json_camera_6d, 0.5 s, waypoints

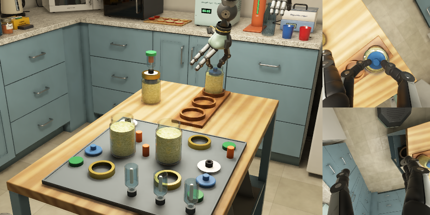R 542 -436 1709, -1 92 40, -60 32 -74, 126, tips 0 -75 145, 23 74 147, 0 74 147, -23 74 147. L 223 -175 1582, -11 80 58, 92 -15 37, 21, tips 0 20 144, 23 -100 132, 0 -18 146, -23 -99 132. Base. Camera 615, 1 -92 -40
{"right": {"position": [0.542, -0.436, 1.709], "rotation": [0.804, 0.247, -0.542, -0.595, 0.316, -0.739], "gripper": 0.126, "thumb": [0.000, -0.075, 0.145], "index": [0.023, 0.074, 0.147], "middle": [0.000, 0.074, 0.147], "ring": [-0.023, 0.074, 0.147]}, "left": {"position": [0.223, -0.175, 1.582], "rotation": [-0.383, -0.575, 0.723, 0.917, -0.146, 0.371], "gripper": 0.021, "thumb": [0.000, 0.020, 0.144], "index": [0.023, -0.100, 0.132], "middle": [0.000, -0.018, 0.146], "ring": [-0.023, -0.099, 0.132]}, "base": [0.000, 0.000, 0.000]}

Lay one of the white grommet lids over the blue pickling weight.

{"right": {"position": [0.542, -0.436, 1.709], "rotation": [0.804, 0.248, -0.541, -0.595, 0.317, -0.739], "gripper": 0.126, "thumb": [0.000, -0.075, 0.145], "index": [0.023, 0.074, 0.147], "middle": [0.000, 0.074, 0.147], "ring": [-0.023, 0.074, 0.147]}, "left": {"position": [0.215, -0.195, 1.566], "rotation": [-0.391, -0.572, 0.721, 0.914, -0.149, 0.377], "gripper": 0.033, "thumb": [0.000, 0.027, 0.145], "index": [0.023, -0.101, 0.130], "middle": [0.000, -0.025, 0.146], "ring": [-0.023, -0.101, 0.131]}, "base": [0.000, 0.000, 0.000]}
